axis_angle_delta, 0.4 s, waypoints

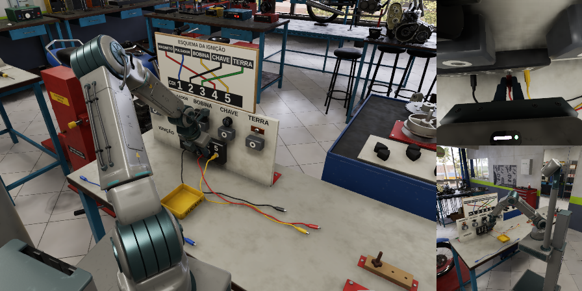R 605 161 83, 44 -10 -89, -20 -98 1, 11. Base. Camera -230 -280 714, 77 35 -54, 41 -91 -1

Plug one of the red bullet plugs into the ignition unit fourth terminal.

position: 1.6 -0.3 0.0; rotation: 0.11 -0.98 -0.19 0.1; gripper: 0.0
base: 0.0 0.0 0.0
